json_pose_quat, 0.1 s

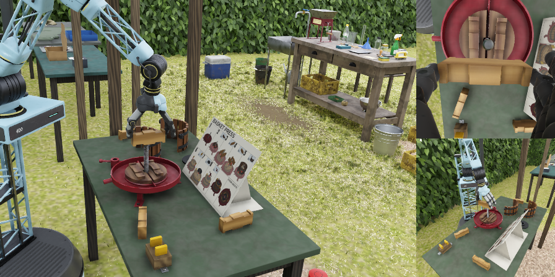R 648 131 282, -14 12 -98, 71 71 -1, 128, tips 0 -78 176, 30 94 176, 0 74 179, -30 94 176. Base. Camera 1347 -1261 909, -28 88 -38, 94 33 6
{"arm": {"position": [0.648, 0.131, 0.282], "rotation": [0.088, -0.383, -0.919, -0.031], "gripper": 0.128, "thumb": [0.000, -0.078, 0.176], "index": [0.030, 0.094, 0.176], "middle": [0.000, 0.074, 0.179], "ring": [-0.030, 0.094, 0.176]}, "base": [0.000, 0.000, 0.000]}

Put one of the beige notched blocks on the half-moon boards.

{"arm": {"position": [0.648, 0.132, 0.227], "rotation": [0.087, -0.383, -0.919, -0.031], "gripper": 0.113, "thumb": [0.000, -0.048, 0.178], "middle": [0.000, 0.030, 0.178]}}
